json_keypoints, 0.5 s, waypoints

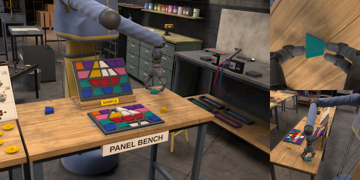R 658 113 22, 2 1 -100, 87 49 2, 46, tips 0 -35 159, 15 34 160, -15 33 160. Base. Camera 1917 -1291 693, -68 65 -34, 68 74 6
{"arm": {"points": [655.3, 112.1, 142.0, 629.1, 97.2, 21.3, 686.7, 129.4, 22.8], "thumb": [0.0, -35.0, 159.1], "index": [15.2, 33.7, 160.5], "middle": [-15.2, 33.3, 160.0]}, "base": [0.0, 0.0, 0.000]}

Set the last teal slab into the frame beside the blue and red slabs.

{"arm": {"points": [655.2, 111.5, 141.4, 638.5, 102.0, 20.9, 677.0, 123.5, 21.9], "thumb": [0.0, -26.3, 156.4], "index": [15.2, 26.6, 158.0], "middle": [-15.2, 26.1, 158.2]}}
